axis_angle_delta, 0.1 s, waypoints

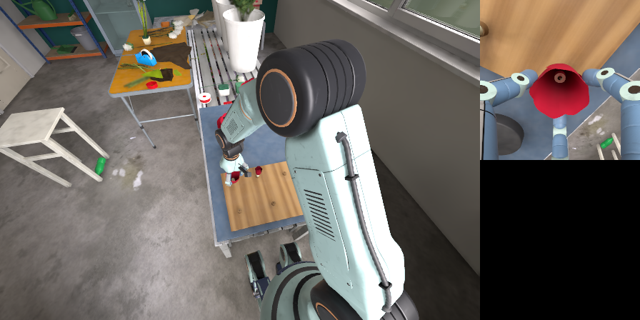R 421 141 81, 0 0 -100, -2 100 0, 57, tips 0 -37 147, 32 18 147, -32 18 147. Base. Camera 47 194 741, 56 -13 -82, -22 -97 0

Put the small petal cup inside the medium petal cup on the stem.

position: 0.0 0.0 1.5; rotation: -0.12 0.32 0.94 0.7; gripper: 4.2; thumb: 0.0 0.1 -0.1; index: -0.3 -0.2 -0.2; middle: 0.5 -0.3 -0.2
base: 0.0 0.0 0.0
